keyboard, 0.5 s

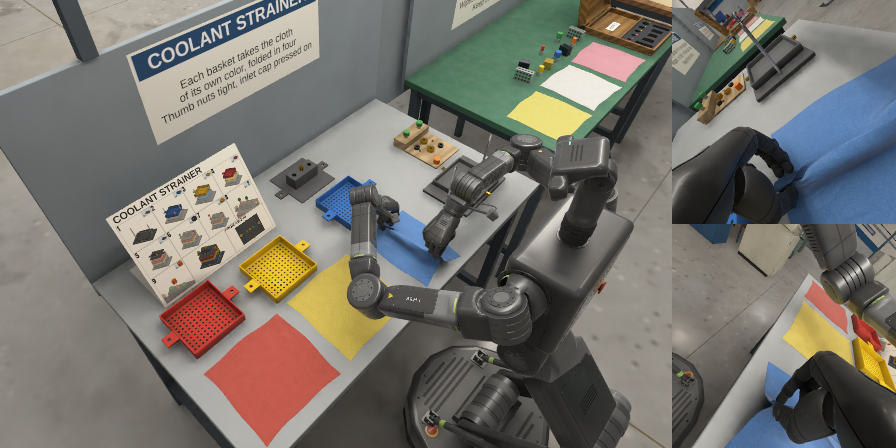R 306 1135 880, 0 100 0, -69 0 -73, 0, tips 15 41 122, 16 55 124, 7 45 63, -10 43 56, -22 41 51. L 165 1175 1030, 0 100 1, -68 1 -73, 16, tips 16 -33 122, 23 -63 124, 6 -66 124, -9 -40 62, -21 -39 56. Base. Camera 1188, 0 75 66, 100 0 0

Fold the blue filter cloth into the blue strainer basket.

L> z20 thumb -1 3 1 index 1 -5 0 middle 0 -3 0 ring 0 0 1 little 0 0 1
